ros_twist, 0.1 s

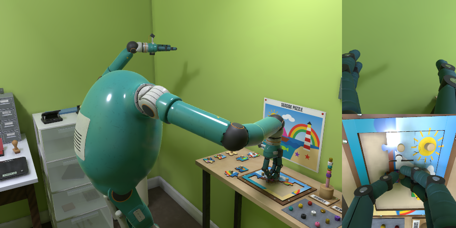R 464 -446 35, 0 0 -100, 100 2 0, 1, tips 0 -9 146, 12 10 147, -12 10 147. L 451 348 534, 96 -27 -7, -27 -96 2, 126, tips 0 75 145, 12 -74 147, -12 -74 147. Base. Camera -451 -1201 650, 48 83 -28, 86 -50 -3

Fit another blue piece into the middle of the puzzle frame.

right_twist: {linear: {x: 0.000, y: -0.001, z: -0.026}, angular: {x: 0.00, y: 0.00, z: 0.00}}
right_gripper: {position: 0.000}
right_thumb: {thumb_x: 0.000, thumb_y: 0.000, thumb_z: 0.000}
right_index: {index_x: 0.000, index_y: 0.000, index_z: 0.000}
right_middle: {middle_x: 0.000, middle_y: 0.000, middle_z: 0.000}
left_twist: {linear: {x: 0.000, y: 0.000, z: 0.000}, angular: {x: 0.00, y: 0.00, z: 0.00}}
left_gripper: {position: 0.126}
left_thumb: {thumb_x: 0.000, thumb_y: 0.000, thumb_z: 0.000}
left_index: {index_x: 0.000, index_y: 0.000, index_z: 0.000}
left_middle: {middle_x: 0.000, middle_y: 0.000, middle_z: 0.000}
cmd_vel: {linear: {x: 0.000, y: 0.000}, angular: {z: 0.00}}
